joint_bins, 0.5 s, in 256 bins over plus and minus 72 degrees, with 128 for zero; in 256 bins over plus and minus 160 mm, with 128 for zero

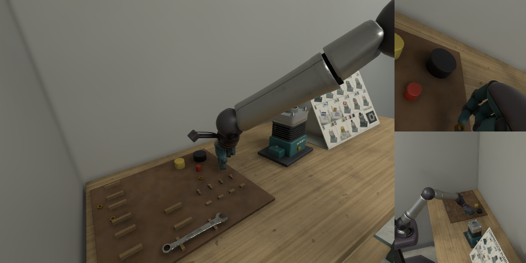R joints 2 43 26 85 -68 45 87, 664 101 25, 0 -1 -100, 89 -45 0, 3, tips 18 34 106, 18 58 108, 7 45 62, -10 42 56, -22 42 51. Torso joints 595. Base. Camera 183 429 417, 82 -42 -40, -48 -87 -9

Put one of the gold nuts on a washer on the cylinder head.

165 115 151 129 152 120 67 0 128 128 128 128 128 128 128 128 128 128 128 128 128 128 128 127 128 128 128
